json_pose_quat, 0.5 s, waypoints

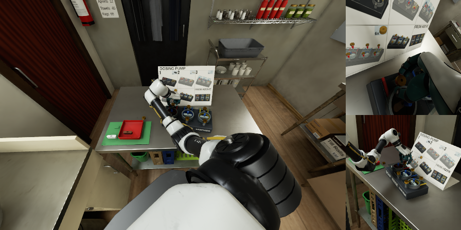R 497 -430 107, 0 0 -100, -12 -99 0, 32, tips 15 23 124, 23 71 125, 6 71 125, -9 40 66, -21 39 59. Base. Head -40 50. Camera 51 -54 682, 49 -41 -77, -64 -77 0
{"arm": {"position": [0.497, -0.430, 0.107], "rotation": [0.001, -0.998, 0.060, 0.000], "gripper": 0.032, "thumb": [0.015, 0.023, 0.124], "index": [0.023, 0.071, 0.125], "middle": [0.006, 0.071, 0.125], "ring": [-0.009, 0.040, 0.066], "little": [-0.021, 0.039, 0.059]}, "base": [0.000, 0.000, 0.000], "head": [-0.698, 0.872]}

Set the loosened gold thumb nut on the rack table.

{"arm": {"position": [0.497, -0.429, 0.106], "rotation": [0.001, -0.998, 0.059, 0.001], "gripper": 0.007, "thumb": [0.016, 0.044, 0.120], "index": [0.023, 0.060, 0.123], "middle": [0.006, 0.059, 0.123], "ring": [-0.009, 0.040, 0.063], "little": [-0.021, 0.039, 0.056]}, "base": [0.000, 0.000, 0.001]}
